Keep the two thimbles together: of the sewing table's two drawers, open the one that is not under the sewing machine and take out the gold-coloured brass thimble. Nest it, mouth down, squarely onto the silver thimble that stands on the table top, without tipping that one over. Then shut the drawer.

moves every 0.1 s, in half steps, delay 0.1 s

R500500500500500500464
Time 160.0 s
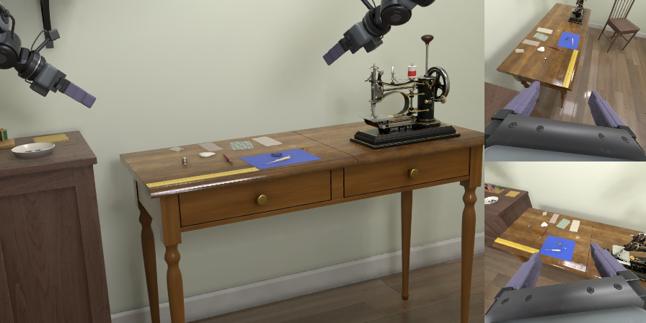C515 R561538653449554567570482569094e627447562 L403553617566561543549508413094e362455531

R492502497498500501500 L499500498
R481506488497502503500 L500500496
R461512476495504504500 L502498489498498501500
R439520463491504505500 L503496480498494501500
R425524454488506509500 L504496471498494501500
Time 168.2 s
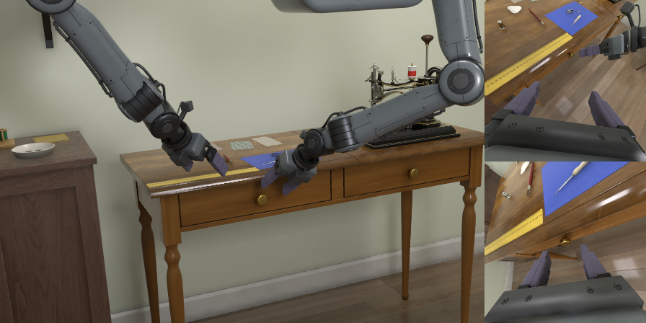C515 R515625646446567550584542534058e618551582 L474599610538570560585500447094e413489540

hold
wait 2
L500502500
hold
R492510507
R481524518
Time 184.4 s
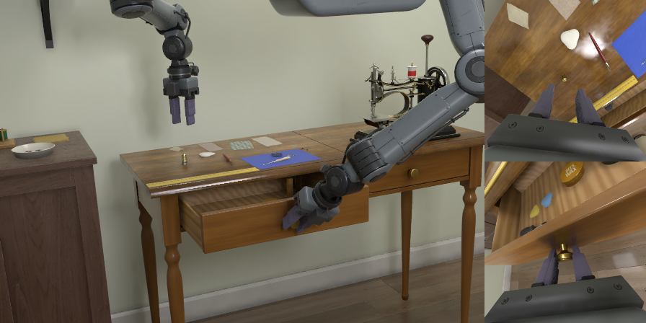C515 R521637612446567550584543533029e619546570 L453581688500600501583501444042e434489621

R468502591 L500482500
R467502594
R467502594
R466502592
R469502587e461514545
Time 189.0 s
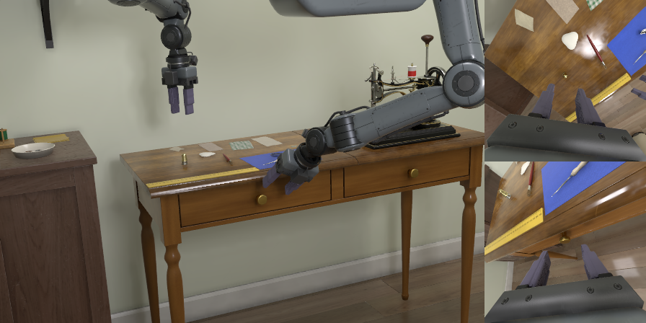C515 R516623644446567551584542533060e620551581 L452577688500600500583500444042e434487621

hold
hold
hold
hold
hold
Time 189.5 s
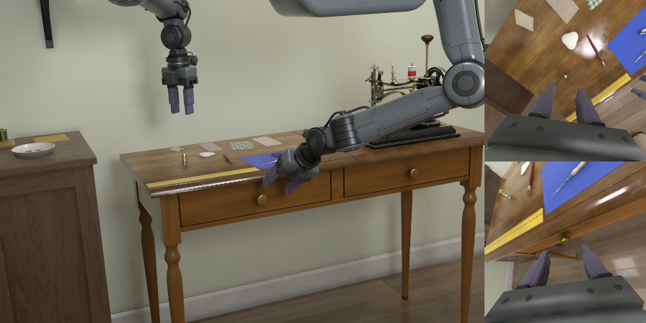C515 R516623644446567551584542533060e620551581 L452577688500600500583500444042e434487621

done
